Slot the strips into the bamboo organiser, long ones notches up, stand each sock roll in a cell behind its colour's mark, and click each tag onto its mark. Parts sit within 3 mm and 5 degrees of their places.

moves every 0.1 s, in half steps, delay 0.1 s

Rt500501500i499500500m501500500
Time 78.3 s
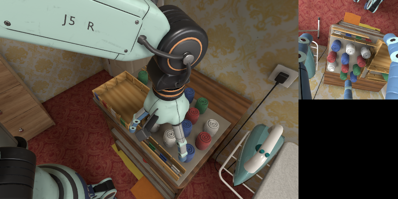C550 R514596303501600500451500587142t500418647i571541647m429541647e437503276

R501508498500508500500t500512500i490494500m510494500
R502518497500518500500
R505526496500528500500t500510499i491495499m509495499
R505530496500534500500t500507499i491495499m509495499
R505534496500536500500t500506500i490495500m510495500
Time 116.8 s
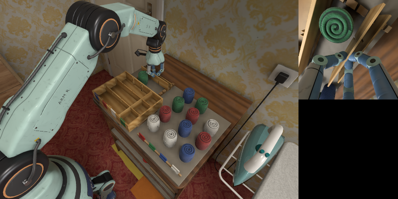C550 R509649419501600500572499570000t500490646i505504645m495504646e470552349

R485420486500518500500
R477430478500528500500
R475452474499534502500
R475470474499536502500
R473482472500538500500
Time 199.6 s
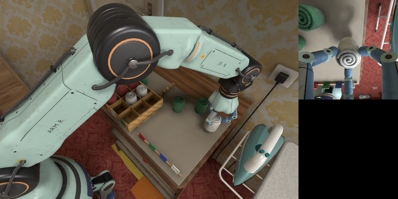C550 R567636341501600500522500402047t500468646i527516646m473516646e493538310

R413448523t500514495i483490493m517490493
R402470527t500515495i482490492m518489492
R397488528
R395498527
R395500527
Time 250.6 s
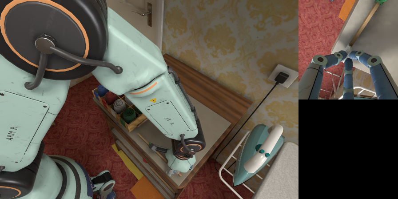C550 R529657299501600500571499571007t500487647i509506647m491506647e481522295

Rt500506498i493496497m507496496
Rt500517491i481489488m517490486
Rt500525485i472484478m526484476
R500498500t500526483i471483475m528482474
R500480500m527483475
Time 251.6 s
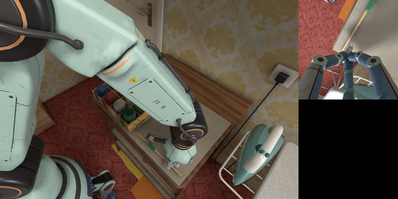C550 R526641302501600500571499570000t500490646i505504645m495504645e470515294

R434454558
R426474569502500501500
R422490571
R421498573
R418502573502500501500
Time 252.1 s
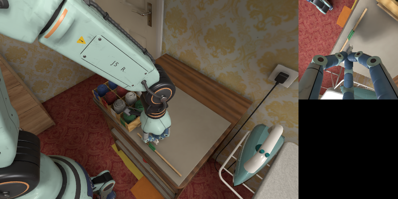C550 R509632317502600500571498570000t500490646i505504645m495504645e452507294

R419502575
R421500573
R421500573
R419502572503500500500
R421504573
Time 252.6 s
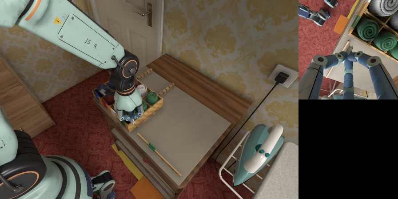C550 R485632340502600501571498570000t500490646i505504645m495504645e444505295

R422506571
R426512569503500502500
R436526559
R449536549
R469540529
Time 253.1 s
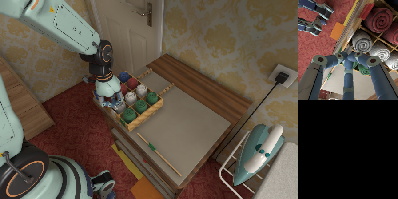C550 R465636358503600502571497570000t500490646i505504645m495504645e443507302

R487538510
R496524502
R500508500
hold
hold
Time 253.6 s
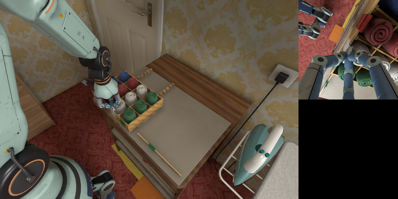C550 R462642360502600503571497570000t500490646i505504645m495504645e445509309

R500504500501500498500
R500510500501498498500
R500512500
R500512500
R498508499
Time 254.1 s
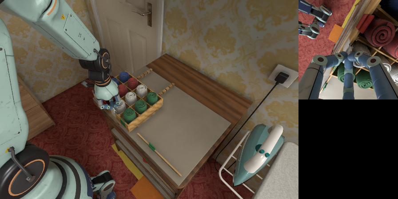C550 R462644360503600503570496571000t500490646i505504645m495504645e446510311

hold
R500500500
hold
Rt500519489i478487483m522486482
Rt500507497i492495495m508495495
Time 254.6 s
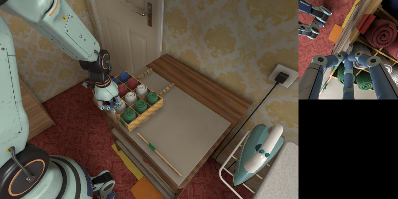C550 R462645360503600503570496571000t500490646i505504645m495504645e446510311

Rt500499500i501500500m499500500
Rt500497500i503501500m498501500
Rt500496499i504502499m496502499
Rt500495499i506503500m493503500
Rt500495500i506503501
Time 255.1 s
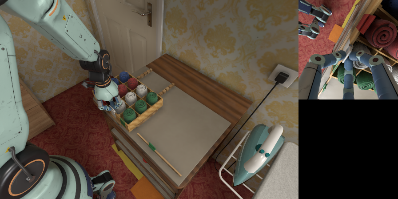C550 R462645360503600503570496571007t500486646i509506645m492506645e446510311

Rt500498501m495502501
hold
R500496500i501500501
R500492500i501500501
R500492500
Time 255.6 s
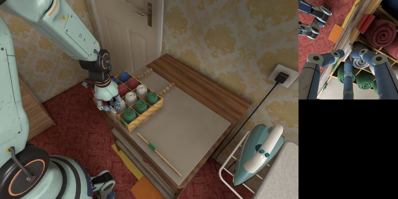C550 R462644360503600503570496571018t500483647i514509646m486508646e446510311

R500494500
hold
hold
hold
R494498495498502503500
R487498490496502505500
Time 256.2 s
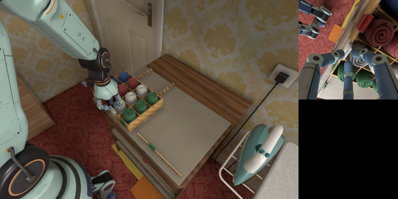C550 R462643360503600503570496571018t500483647i515509647m486508646e446510310

R490504493
R497508498497500500500
R500510500
R500512500
R498514499
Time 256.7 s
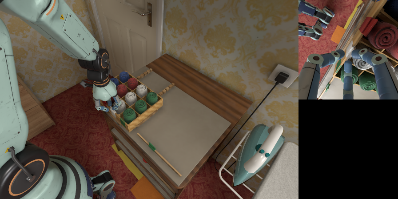C550 R461644359501600501571499570017t500483647i514508646m486508646e446510311

R498516499m499501501
R498516499m499502502
Ri501502502
hold
hold
R504500495m499503502
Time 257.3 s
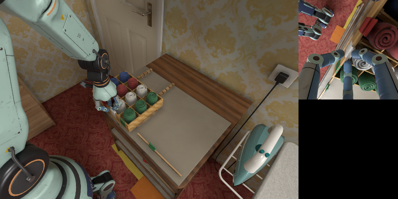C550 R461644359501600501571498570017t500483647i514507646m485507646e446510311

R511484488i502503503
R533472472i501502501m499501501
R553468455i499500500m500499500
R568478446500502500500i499499499
R575488443m501499499
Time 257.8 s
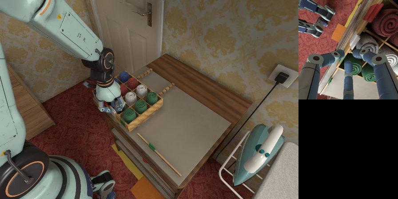C550 R467639353501600501571499570020t500483647i516510648m485510647e445508304

R576496442
R578498439
R580500440
R577504440
R574510441498502499500
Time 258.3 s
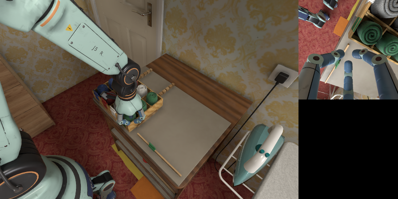C550 R489638336500600501572499570018t500483647i515509647m486509647e449507299

R571518445
R560534453
R546546465
R528546479
R512538491
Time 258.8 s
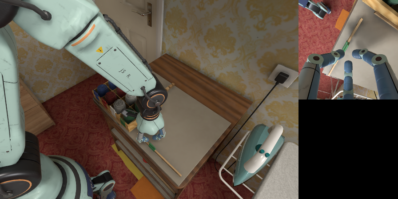C550 R506645323500600501572499569018t500483647i515509647m486509646e460511300

R503520500
hold
hold
hold
R500516500500498500500
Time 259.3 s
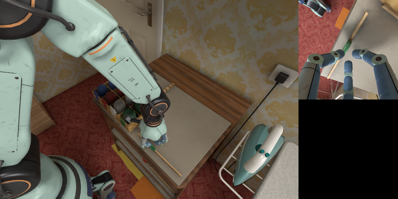C550 R507650322501600500572499569018t500483647i515509647m486509646e465514302

R500532500500496500500
R501534498
R501526498t500505500i495497500m504497500
R498516499
Rt500505500i495496499m504497500
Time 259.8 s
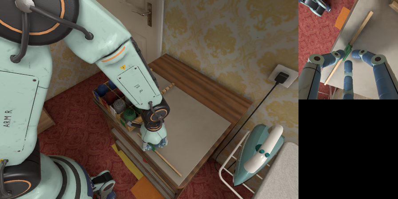C550 R508657321501600500571499570014t500485647i513508647m487507647e470517304

R500502500t500505500i494496499m505497500
hold
Rt500500499i495497500m501500500
Rt500503499i498498499m502499499
Rt500513494i487492491m514491491
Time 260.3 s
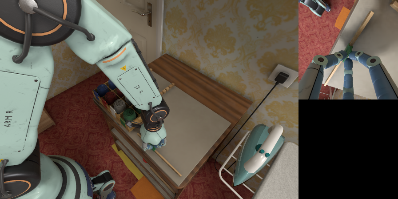C550 R507657321501600501571499570006t500488647i508505648m491506647e470518304

Rt500522487i477486481m525485481
Rt500528481i471481472m530481473
Ri472482474m528482475
R500498500
R499484502t500525483
R499464502
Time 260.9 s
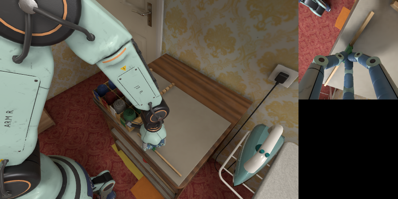C550 R507657321501600500571499570000t500491646i505505646m495505645e470518304

R496442505
R488424509
R472420521
R458426533i473481475m526481475
R444446545500500500500
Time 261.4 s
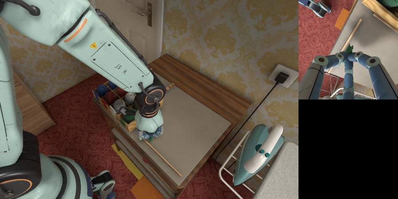C550 R503639325501600501571499570000t500491646i505505646m495505645e456509299

R434466555
R427486561503500500500
R426500559
R427508558
R436516552502500501500
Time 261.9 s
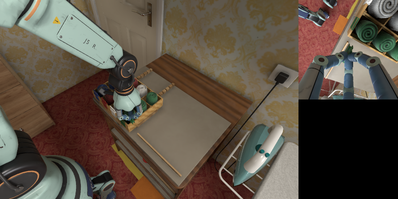C550 R484632340503600501571497570000t500491646i505504646m495504645e444505295

R454528538
R470536523i474480475m526480476
R487538510
R496532505
R500520500
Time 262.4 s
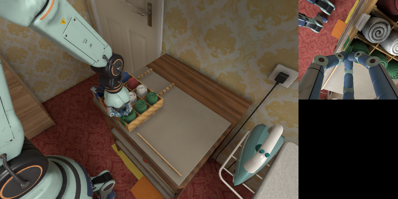C550 R475641348502600502571497570000t500491646i505504646m495504645e446507302

Ri472482474m528483474
hold
hold
R500504500
R501510498502500501500
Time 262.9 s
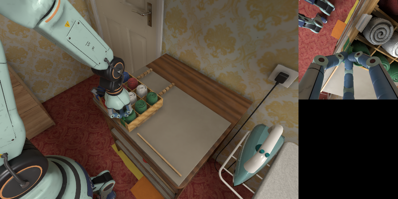C550 R475642348502600502571497570000t500491646i505505646m495505645e448508304

R501514498
R500512500
R500508500
hold
R500500500
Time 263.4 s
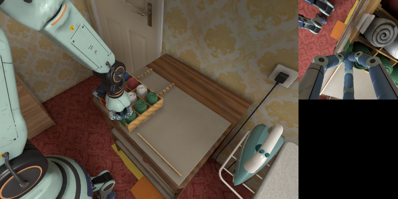C550 R475645347501600503571497570000t500491646i505505646m495505645e449509306

hold
Rt500520488i478486482m522486482
Rt500507497i492495495m508495495
Rt500499500i501500500m499500500
Rt500497500i503501500m498501500
Rt500496499i504502499m496502499
Rt500494499i506503500m494503500
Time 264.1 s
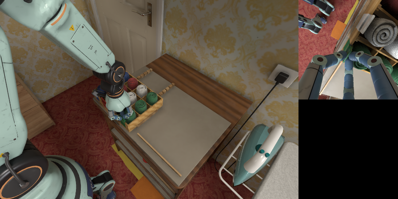C550 R475645348502600503571497570005t500487647i507506646m493506646e449509306

Rt500494500i506502501m494502501
Rt500498500m495501501
R500498500i503501501
R500496500t500501500
R500492500
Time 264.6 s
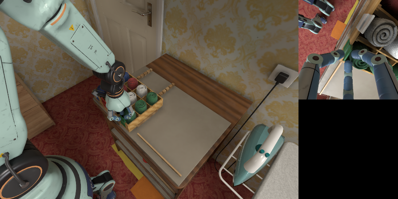C550 R475645348502600503571497570017t500483646i514508647m486508646e449509306

R500492500
R500494500
R500496500
hold
hold
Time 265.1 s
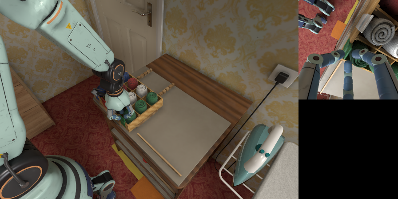C550 R475643347502600503571497570018t500483646i514509647m486508646e448508304

hold
R494500495497500500500
R487500490496500502500
R488504493
R495508496
R500510500
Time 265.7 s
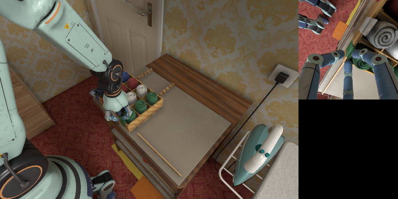C550 R473644346501600501571499570018t500483646i514509647m486508646e448508304

R500512500
R501516498m500501501
R501518498
Rm499502502
Rm499503502
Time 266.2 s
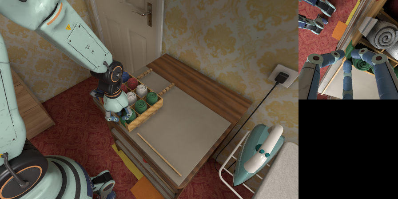C550 R473644346501600502571498570017t500483646i515507645m486506645e448509305

Ri500503502m499504502
hold
R498514499m499505503
R498500499i501504502
R500480497t500493500i507508502m492509503
R500450500t500481500i519512501m479515501
R500426500t500471500i526514499m473514499
R500418500t500472500i525512499m476512498
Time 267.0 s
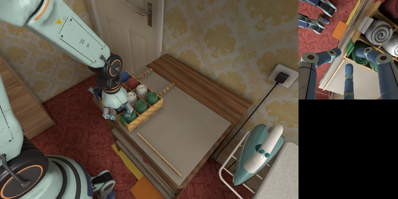C550 R473637346501600501571498570046t500470647i526517648m474518648e445507300

R500420500m485506499
R502438501m493503499
R500460500
R499480502i501501500
hold
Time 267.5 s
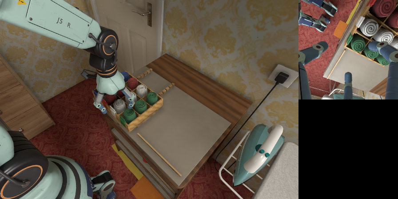C550 R473620346501600501571498570090t500447647i546526647m454527647e436503288

hold
hold
hold
hold
hold
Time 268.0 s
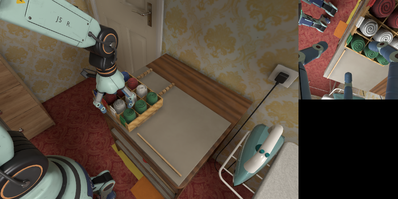C550 R473620346501600501571499570090t500447647i546527647m454527647e436503288

hold
hold
hold
hold
hold
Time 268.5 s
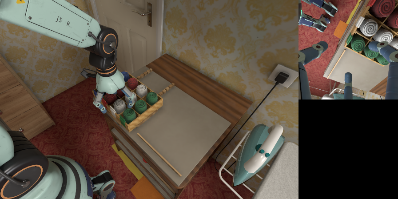C550 R473620346501600501571499570090t500447647i546527647m454527647e436503288

done
